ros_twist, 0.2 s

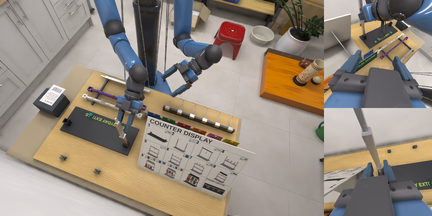R 725 86 1069, 81 -13 -57, -16 -99 0, 32. L 508 240 1110, 46 -69 -56, -83 -55 0, 94. Base. Camera 985 257 1763, -48 -4 -88, -18 98 5

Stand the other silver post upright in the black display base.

right_twist: {linear: {x: -0.119, y: -0.014, z: 0.031}, angular: {x: 0.21, y: 0.17, z: -0.19}}
right_gripper: {position: 0.035}
left_twist: {linear: {x: 0.000, y: 0.000, z: 0.000}, angular: {x: 0.00, y: 0.00, z: 0.00}}
left_gripper: {position: 0.094}
cmd_vel: {linear: {x: 0.000, y: 0.000}, angular: {z: 0.00}}
